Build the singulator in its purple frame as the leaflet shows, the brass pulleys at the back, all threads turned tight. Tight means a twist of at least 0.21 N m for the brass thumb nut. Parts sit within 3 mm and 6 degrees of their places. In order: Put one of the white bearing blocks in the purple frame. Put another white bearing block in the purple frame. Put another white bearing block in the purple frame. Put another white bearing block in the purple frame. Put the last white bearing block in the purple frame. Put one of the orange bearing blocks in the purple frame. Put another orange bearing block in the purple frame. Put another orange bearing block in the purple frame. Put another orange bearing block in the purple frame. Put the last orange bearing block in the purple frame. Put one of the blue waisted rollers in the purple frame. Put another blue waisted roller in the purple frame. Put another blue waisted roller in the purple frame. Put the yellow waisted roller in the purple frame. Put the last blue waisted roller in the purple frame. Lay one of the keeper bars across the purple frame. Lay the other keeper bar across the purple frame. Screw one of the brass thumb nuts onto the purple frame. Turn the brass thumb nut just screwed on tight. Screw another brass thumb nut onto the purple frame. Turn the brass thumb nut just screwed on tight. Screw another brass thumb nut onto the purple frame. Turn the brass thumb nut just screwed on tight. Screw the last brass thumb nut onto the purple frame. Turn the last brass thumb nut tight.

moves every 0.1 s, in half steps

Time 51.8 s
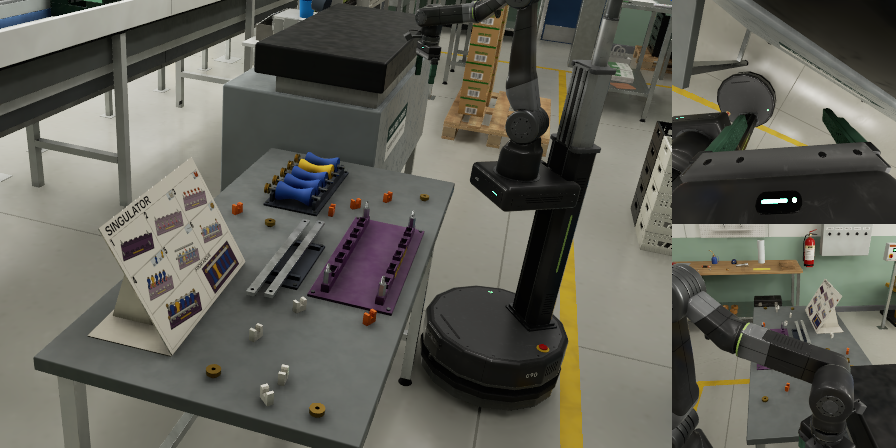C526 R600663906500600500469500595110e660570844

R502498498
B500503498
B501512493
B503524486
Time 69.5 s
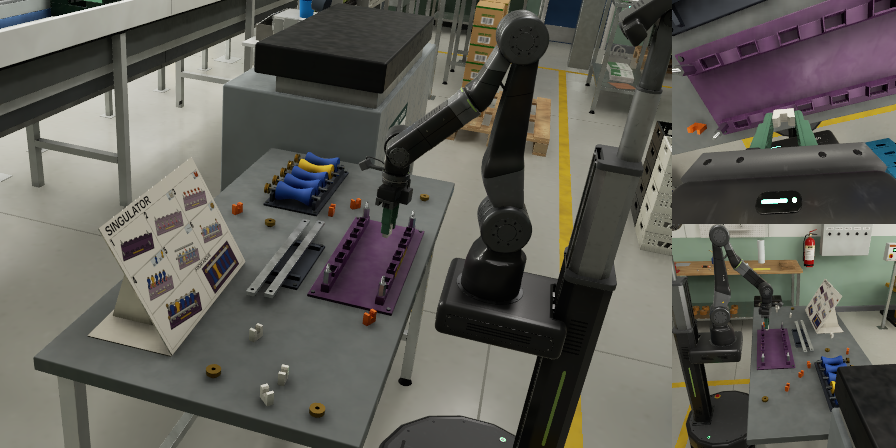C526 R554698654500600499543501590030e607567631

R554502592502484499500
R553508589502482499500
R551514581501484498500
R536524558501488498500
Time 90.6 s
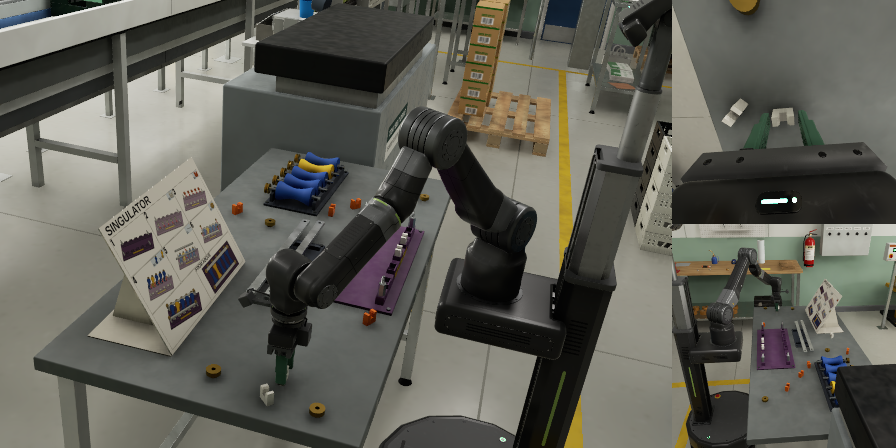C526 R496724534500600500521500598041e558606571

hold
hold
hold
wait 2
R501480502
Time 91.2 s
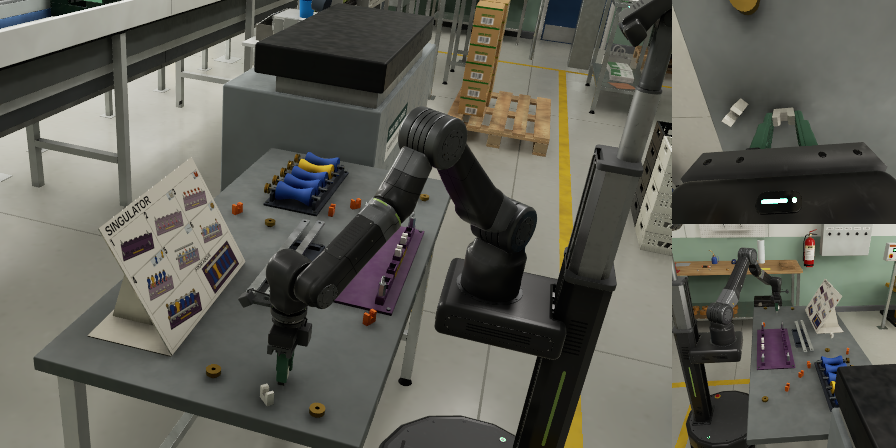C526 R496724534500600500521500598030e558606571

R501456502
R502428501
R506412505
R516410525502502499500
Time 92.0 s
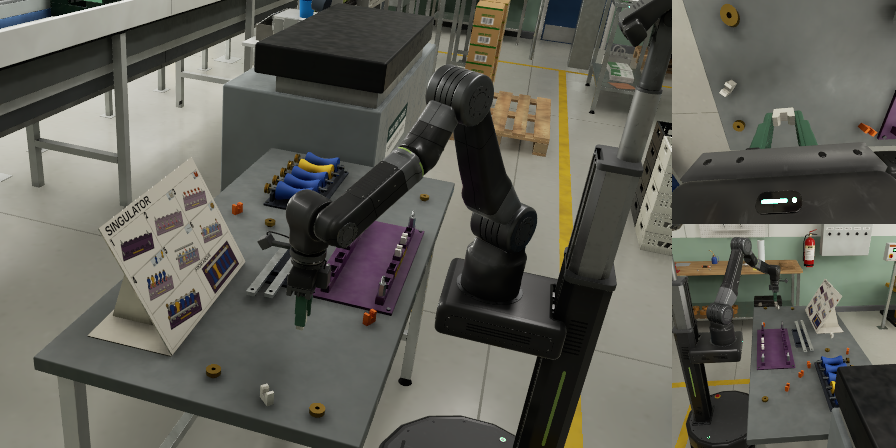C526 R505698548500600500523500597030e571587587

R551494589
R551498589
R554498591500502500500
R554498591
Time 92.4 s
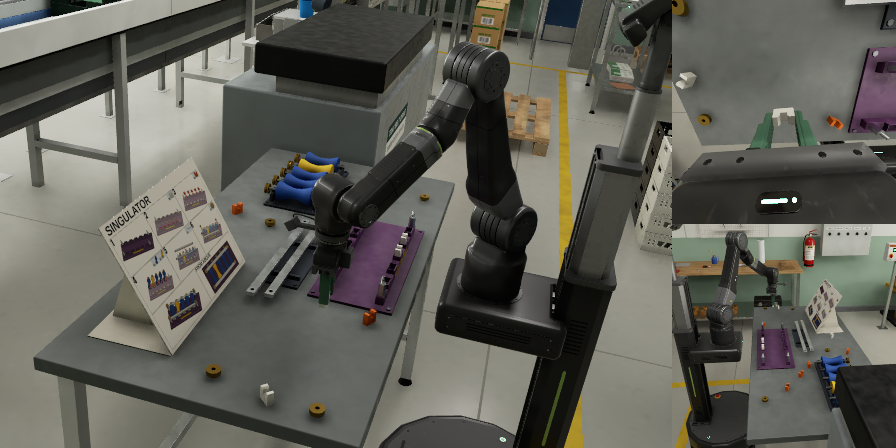C526 R514698566500600500523500597030e580578598

R553498589
R553498589502502499500
R552498591
R552498591
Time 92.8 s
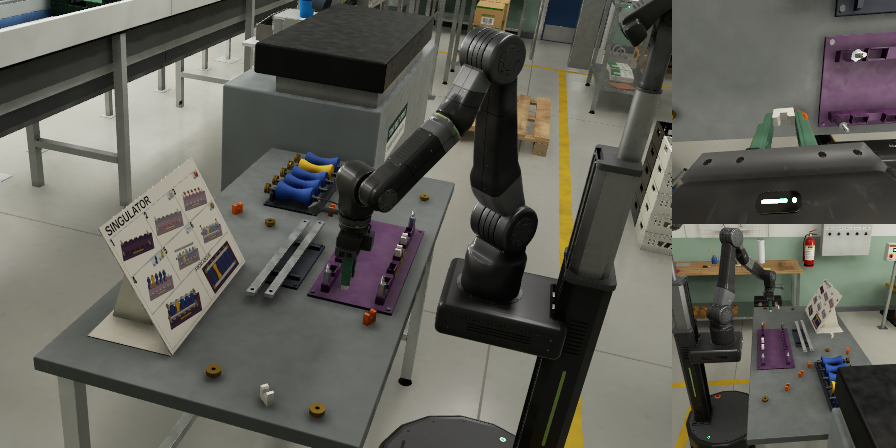C526 R527697588500600500525500597030e588572609

R553500589
R553500589500502500500
R552498591
R552498591502502499500
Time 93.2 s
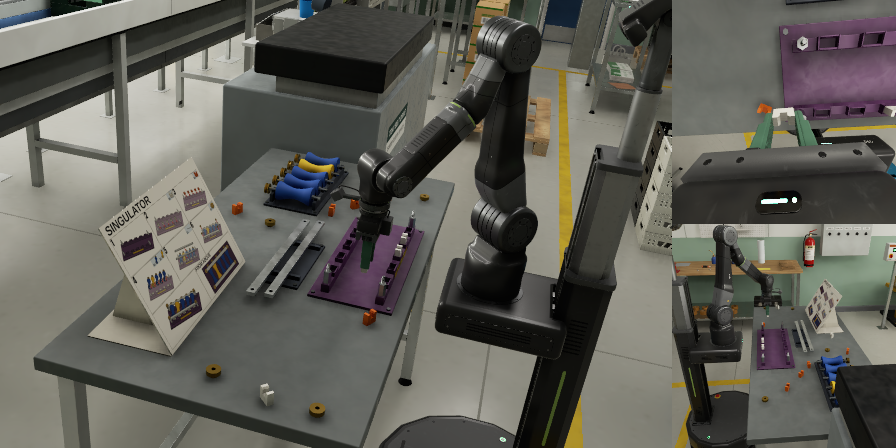C526 R539697608500600499526501597030e598569620

R551498589
R553500589
R553502589502502499500
R549506588
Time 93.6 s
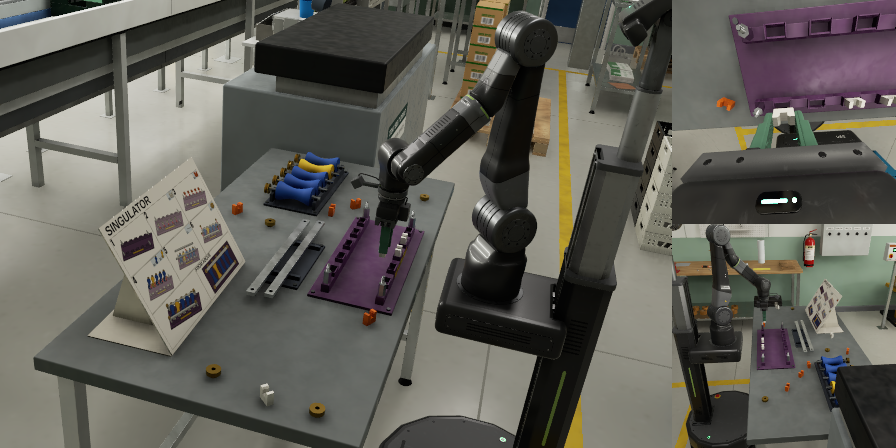C526 R550698628500600500527500596030e608567627

R545514581
R531524557
R517528530
R506518513
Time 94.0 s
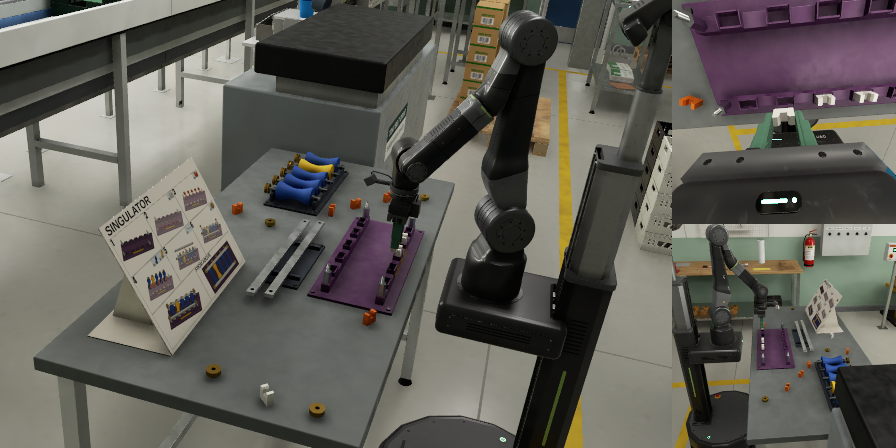C526 R558701640500600500527500596030e608567628

hold
R500500500
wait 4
R500500500
R498502501
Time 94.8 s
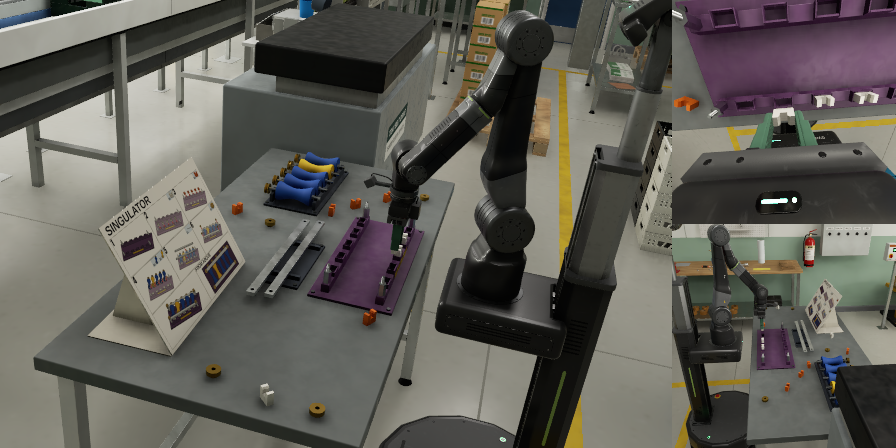C526 R558703641500600501527499596030e607567628

hold
R500500500
hold
hold
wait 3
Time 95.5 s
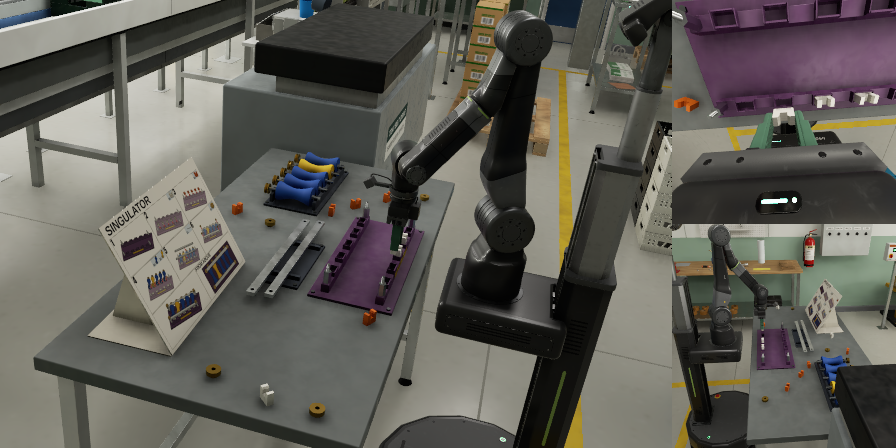C526 R558703641500600501527499596030e606567628

R502520499
R502542499500502500500
R499548498
R499542498
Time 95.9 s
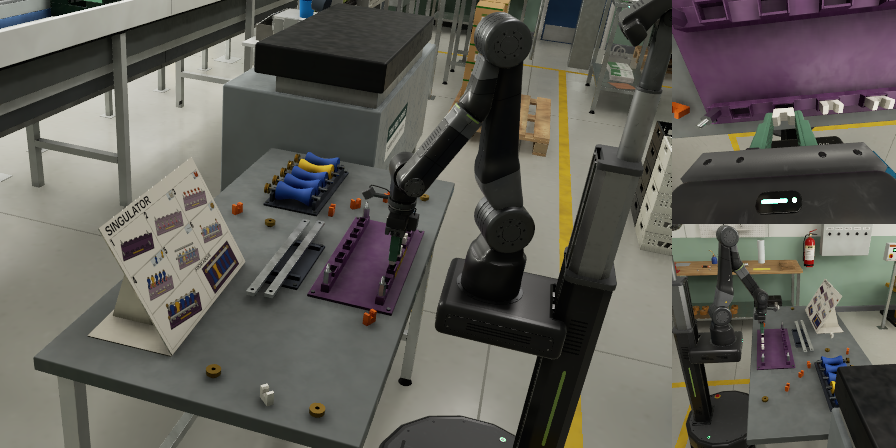C526 R558712641500600501528499596030e596569627

R502534499
R502526501498500501500
R501514502
R500504500
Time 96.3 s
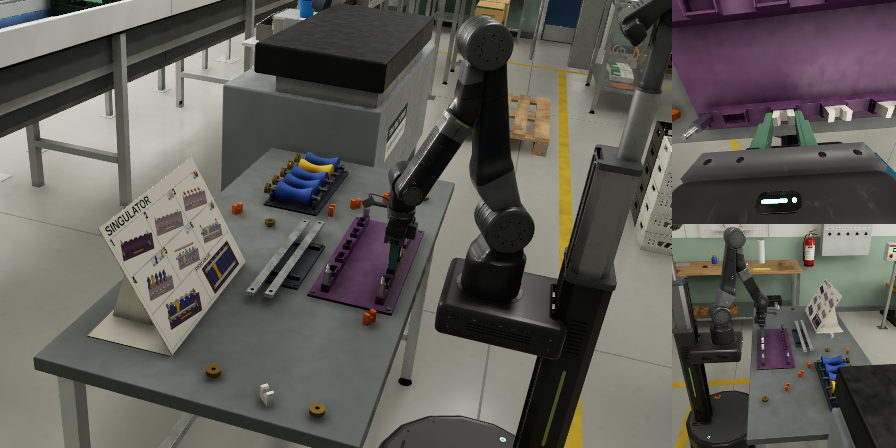C526 R558717641500600500528500596030e587571627

hold
hold
hold
R500500500500500500511
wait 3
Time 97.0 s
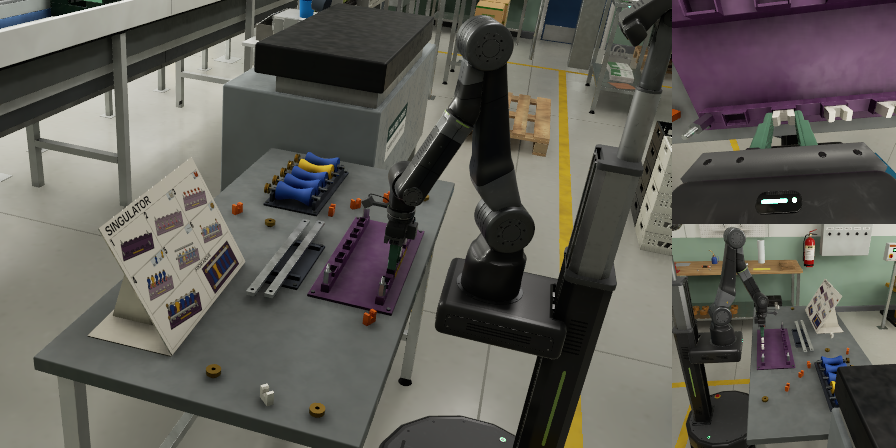C526 R558717641500600500528500596037e586571627

hold
hold
R502488499
R502468499
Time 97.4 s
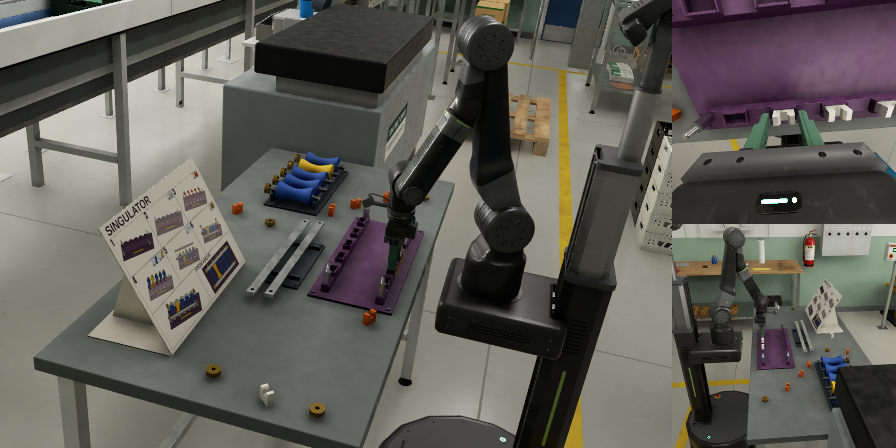C526 R558716641500600500528500596041e588571627

R499444496500498500500
R492422488500494500500
R482424466500490500500
R464450435499486498500
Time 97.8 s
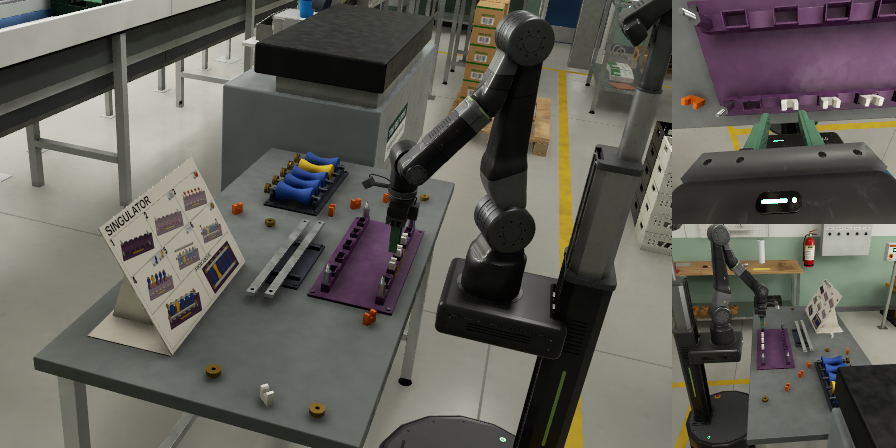C526 R556703638500600500525500597041e609567628

R452476414499484498500
R446494408500482500500
R447500405500482500500
R447502405500484500500
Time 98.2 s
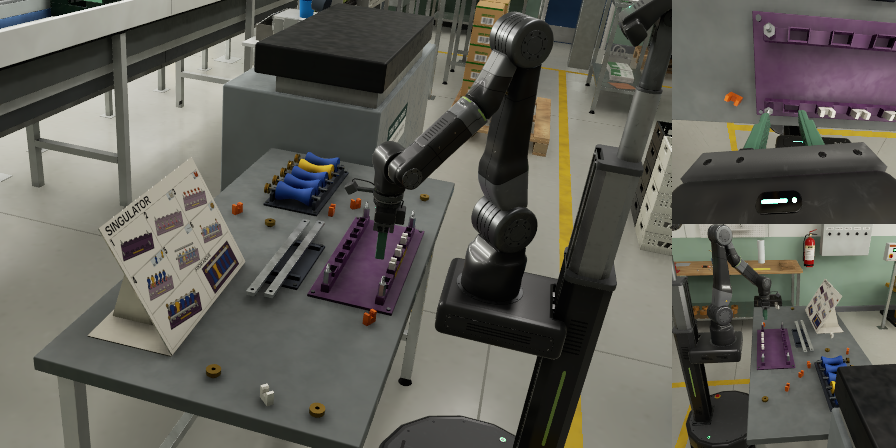C526 R545697617500600501511499599041e603568623

R448502407498484501500
R448502407498482499500
R447502405498482499500
R445502406498484501500
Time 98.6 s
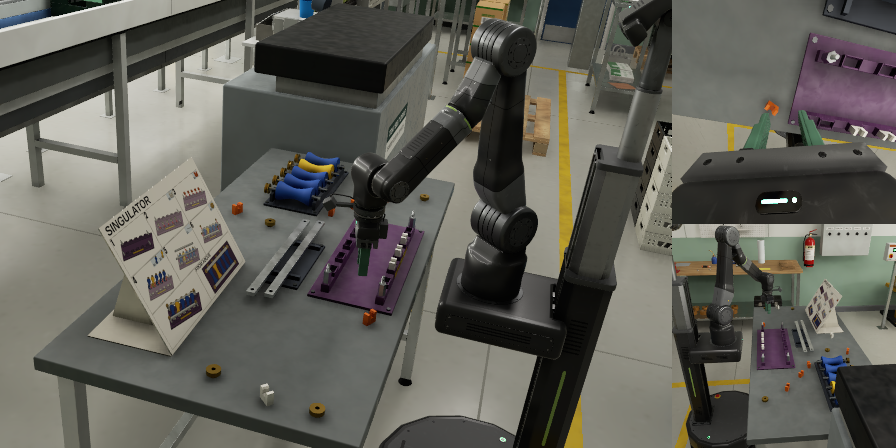C526 R534698599501600501500499600041e593571614

R448502407498484501500
R448500407498484501500
R448500409498484501500
R448500409498482501500
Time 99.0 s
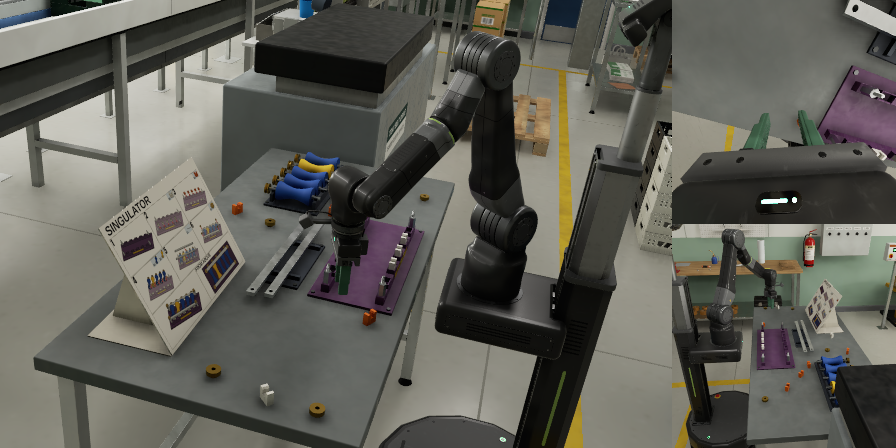C526 R522698578501600500487500599041e583576602

R448500409498482501500
R448500409498484501500
R450500408500484500500
R450498408501484502500
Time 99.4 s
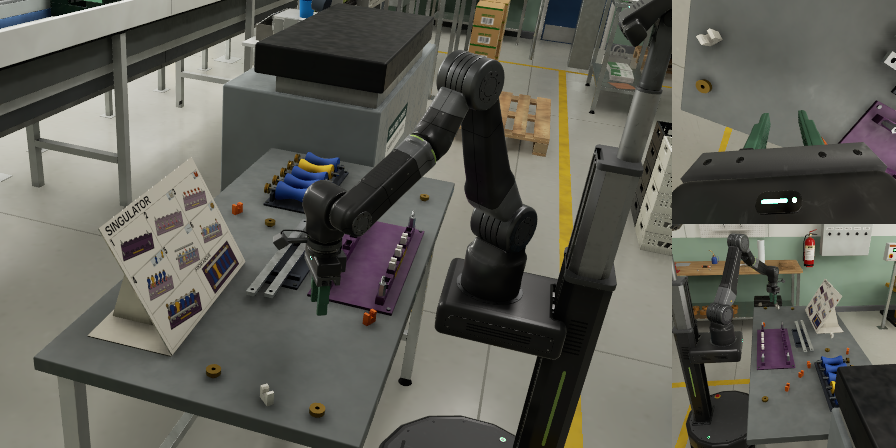C526 R509698554501600501473500596041e574584590

R450498408499484502500
R449500411498484501500
R449502411498484501500
R449506411498484501500
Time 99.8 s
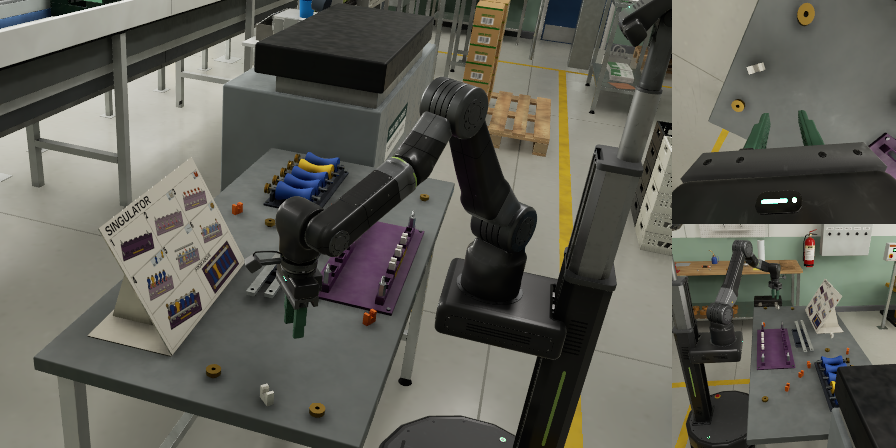C526 R498698534500600501461500592041e566595578

R455524419498484501500
R466554435498484501500
R477564459498486501500
R492556486499490502500
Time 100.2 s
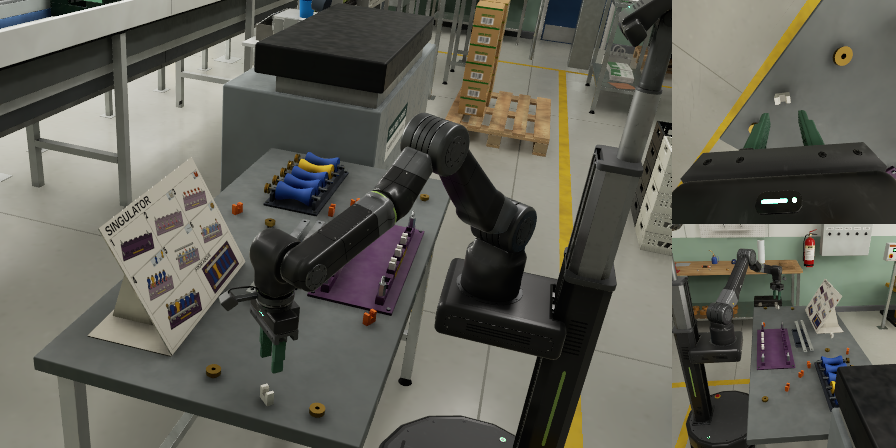C526 R490708519501600500450500587041e558610567

R500536500
R503514503500498500500
hold
hold
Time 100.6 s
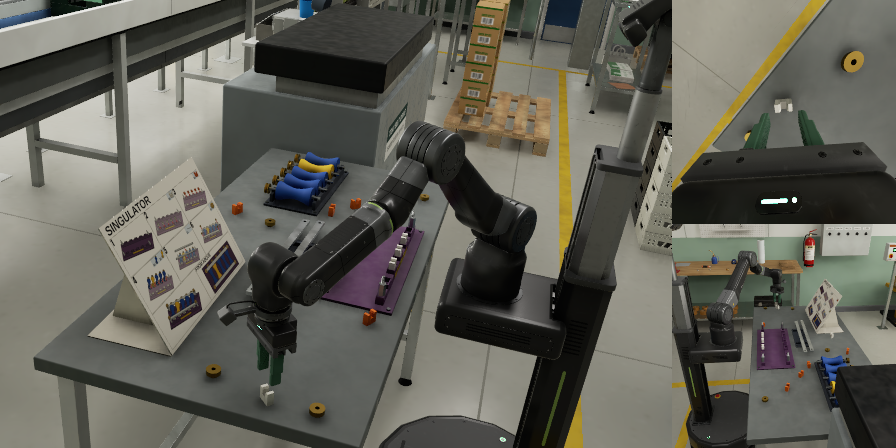C526 R489713519500600500448500586041e557612566

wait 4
R503496503
hold
R502498501
hold
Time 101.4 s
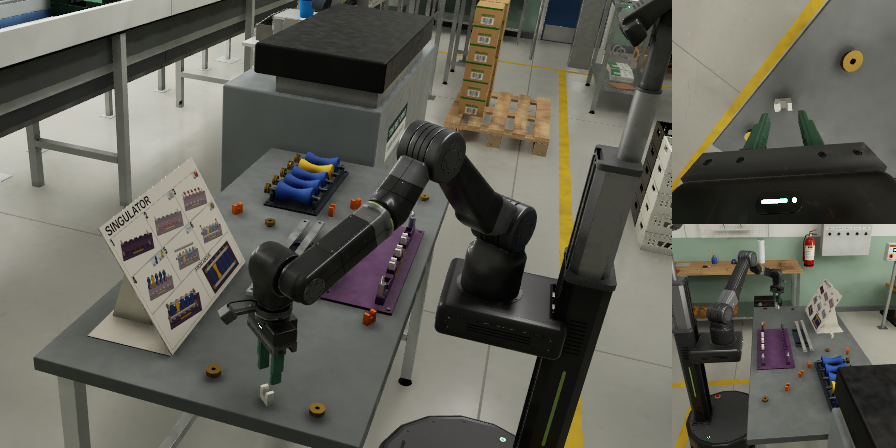C526 R489713519500600500448500586041e557611566

hold
R502512499
R500526500
R500538500
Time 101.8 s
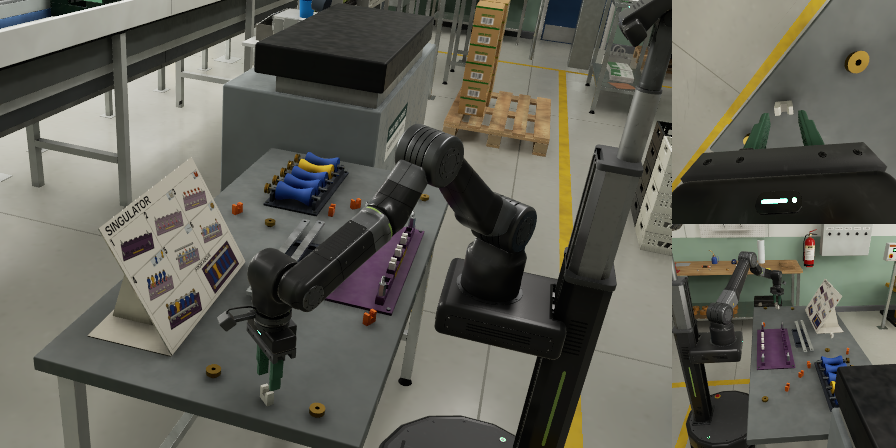C526 R489716518500600500448500586041e556613565

R500542500
R502536499
R502524501
hold
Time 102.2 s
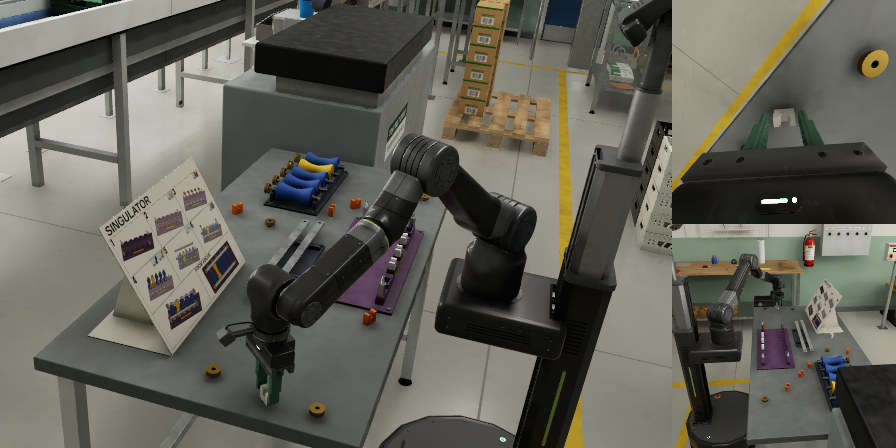C526 R489724518500600500448500586041e555617563

R501500502
R501498502499498502460
R502498501
R502496501500500500500
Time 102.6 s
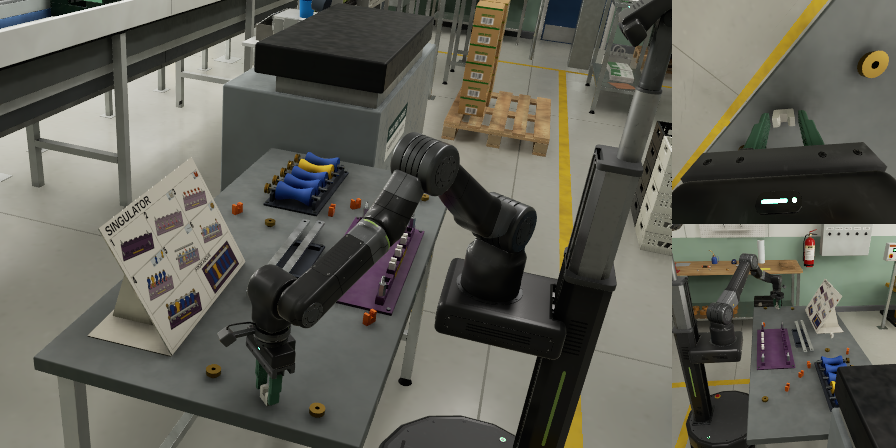C526 R489724518500600500448500585041e555617563

hold
hold
hold
hold
hold
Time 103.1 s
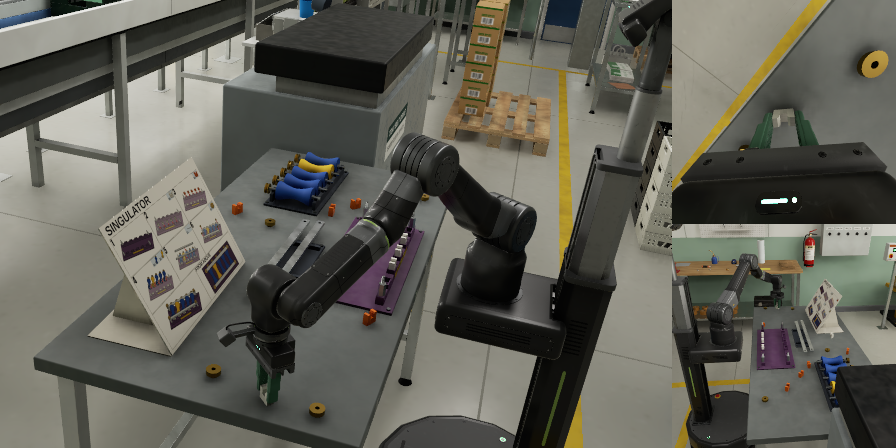C526 R489724518500600500448500585029e555617563

hold
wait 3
R502478499
R502452501
R503422503500506500500
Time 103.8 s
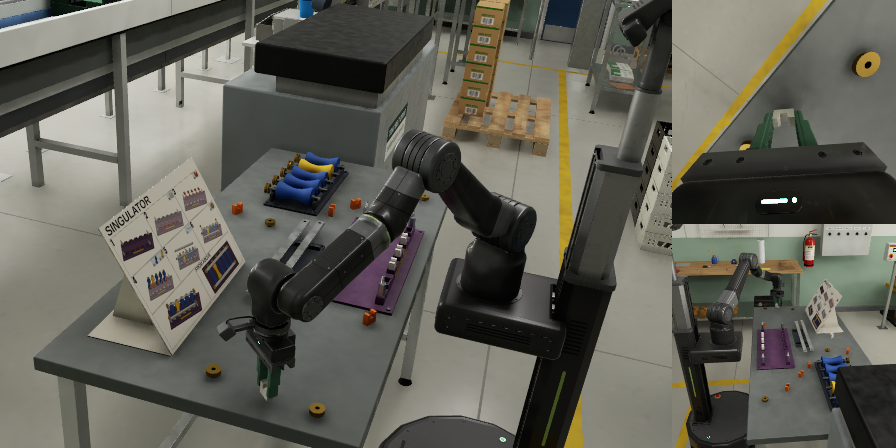C526 R489719518500600500448500585030e556615564

R507404508500512500500
R522408533500516500500
R538426560500518500500
R548454580500520500500
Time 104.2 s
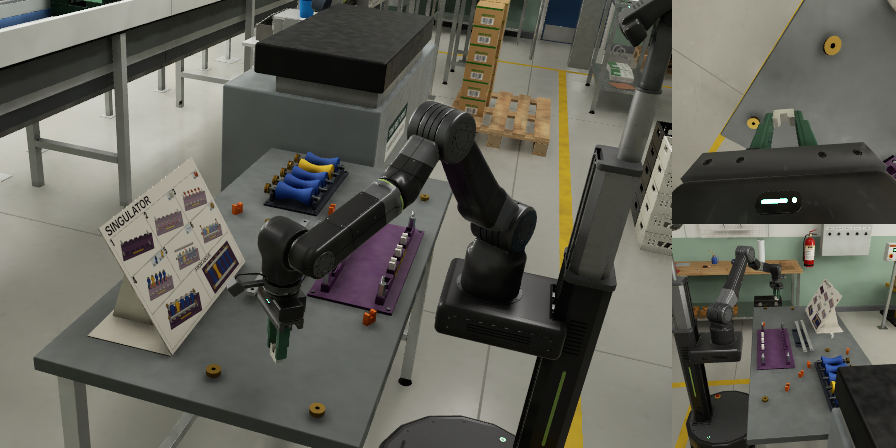C526 R493701525499600500458500591030e563601573

R556478590500520500500
R559492593501520498500
R559496595501520498500
R559500595500518500500
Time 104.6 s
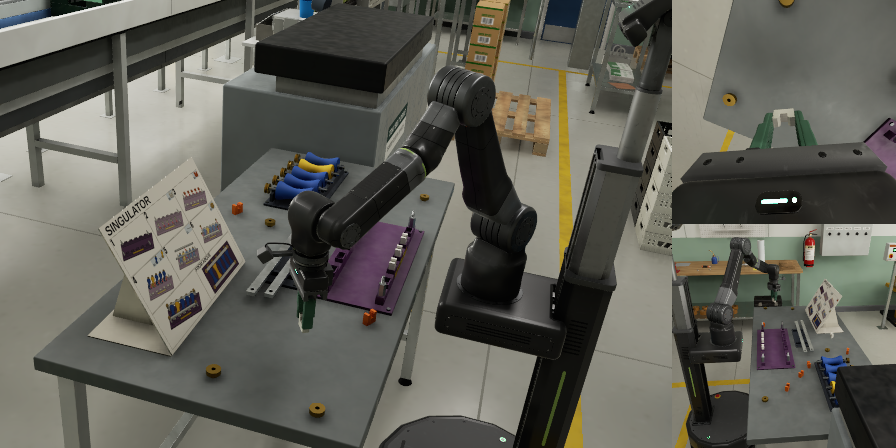C526 R506698545500600500473500596030e572587586

R559498595500518500500
R559498595502520499500
R559498595502520499500
R559498593500518500500
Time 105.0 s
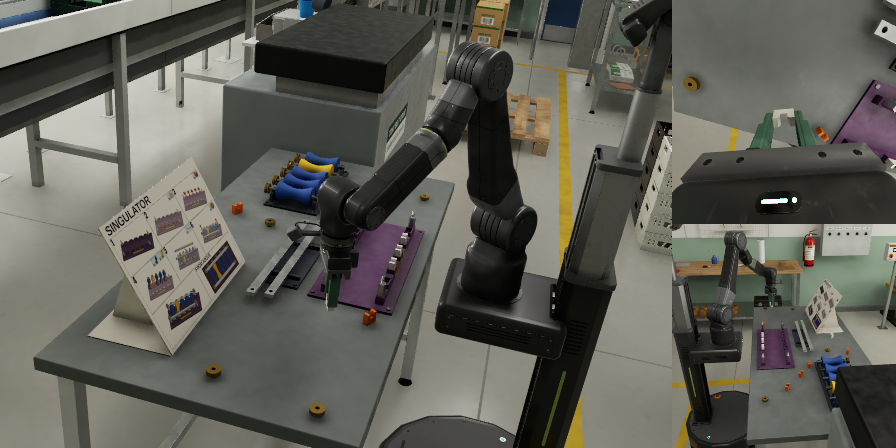C526 R518698566500600500487500599030e581578598

R557498596500518500500
R559500595502520499500
R559500593502520499500
R557500594500520500500
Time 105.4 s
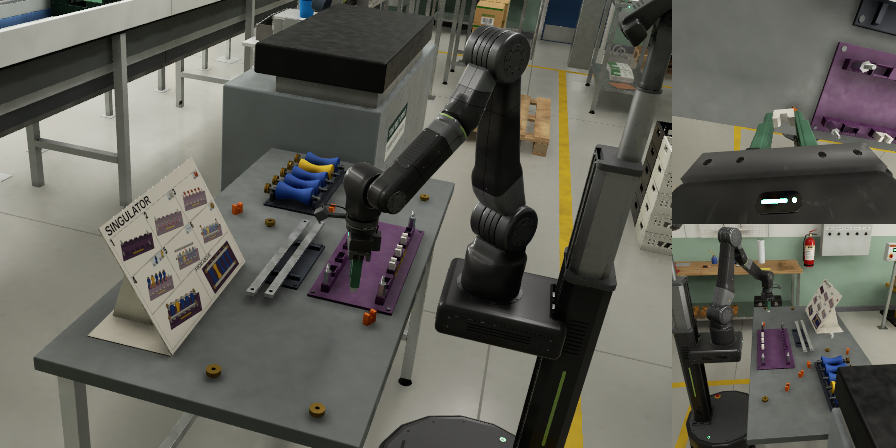C526 R531698587500600500502500600030e591572610

R557498596500520500500
R559498595502518499500
R559500593502518499500
R557506594502520499500
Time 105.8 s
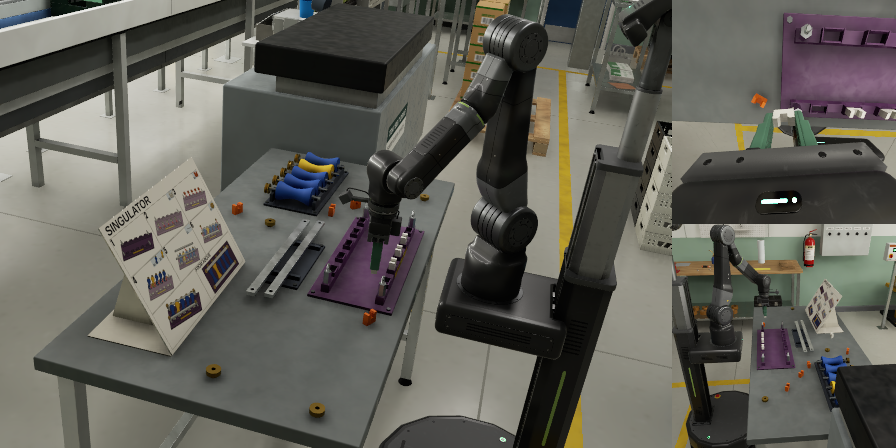C526 R544698608499600499517501599030e602568621

R553514587502518499500
R539524562502514499500
R521528536500508500500
R506520515500504500500
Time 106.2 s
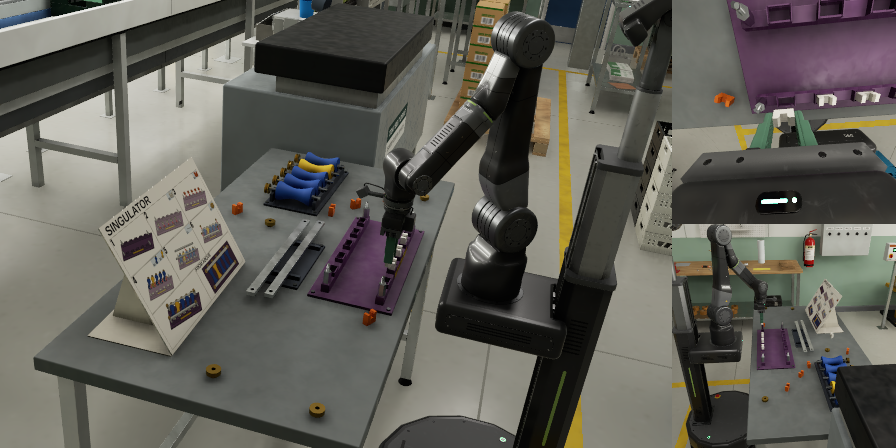C526 R553703622500600499527501596030e604567624

R501506504
hold
hold
hold
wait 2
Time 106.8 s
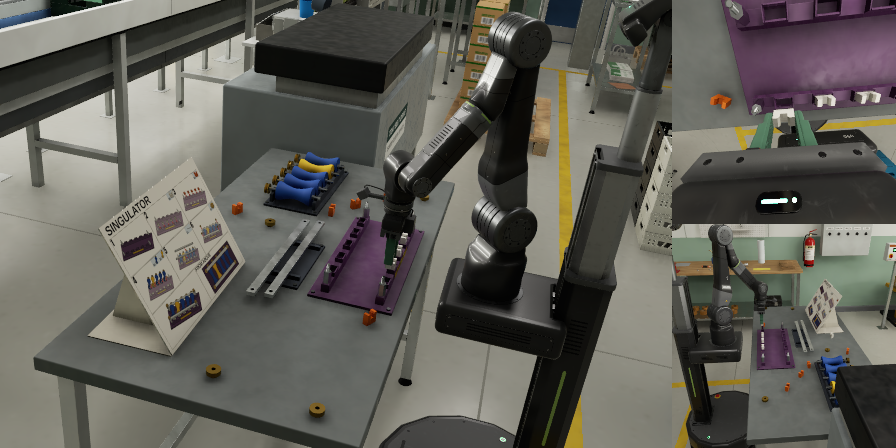C526 R553704623499600500528500596030e604567624

R500502500
R498502501
hold
R500500500
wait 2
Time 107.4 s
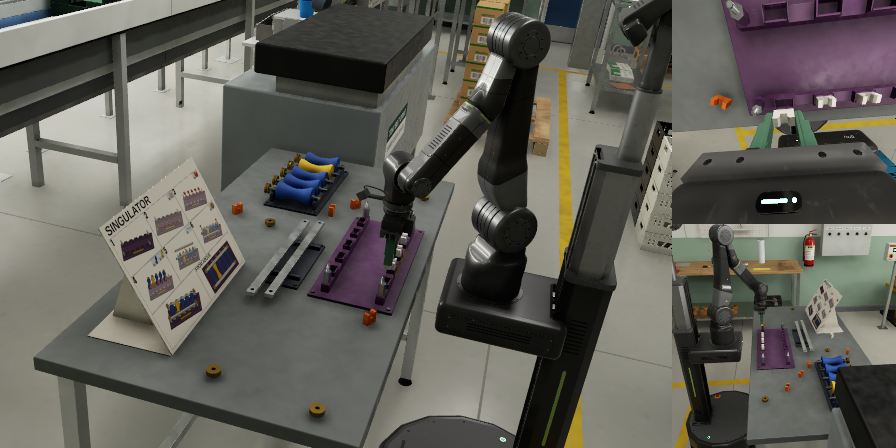C526 R553704623500600500528500596030e603568624

hold
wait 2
R500520500
R500542500
R498546501
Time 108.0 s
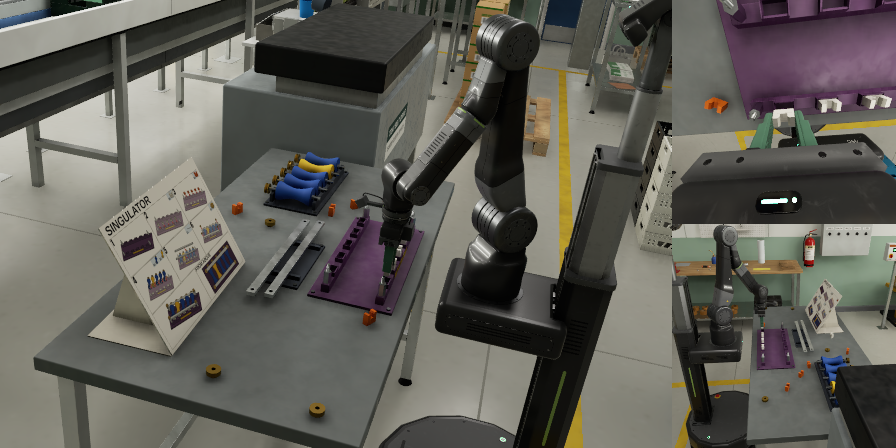C526 R552710623500600500528500596030e597569622

R501542502
R501534502500500500500
R501524502
R502512501
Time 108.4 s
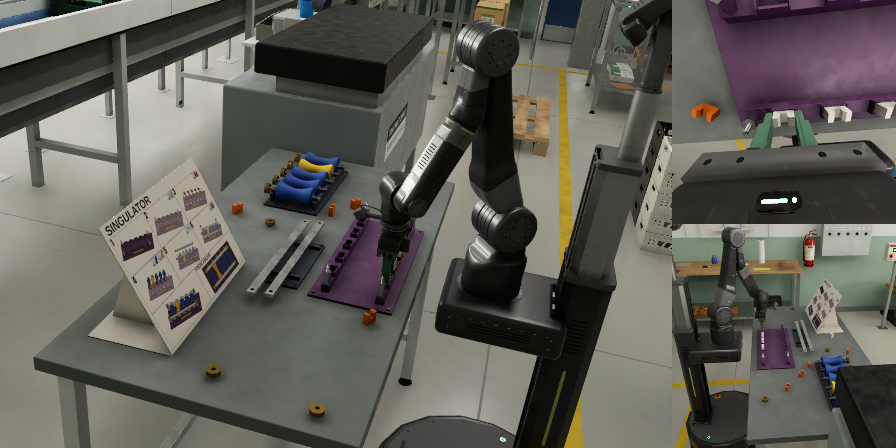C526 R552716623500600500528500596030e586572618

R502504499
hold
hold
hold
R500500500
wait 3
R501500502500500500511
hold
